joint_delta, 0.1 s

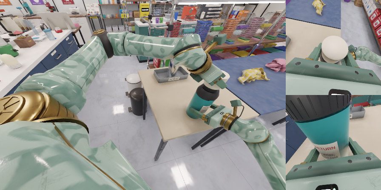R joints 55 20 -50 86 -106 47 -58, 592 49 65, 29 90 -32, 95 -30 1, 85. L joints 109 40 -89 115 -139 61 34, 594 49 236, 65 -49 -58, -60 -80 0, 64. Torso joints 233. Base. Camera 172 55 467, 51 47 -72, 68 -74 0

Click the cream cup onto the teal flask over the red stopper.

R499500501501502500498490 L497499499501494500503490 B500500500
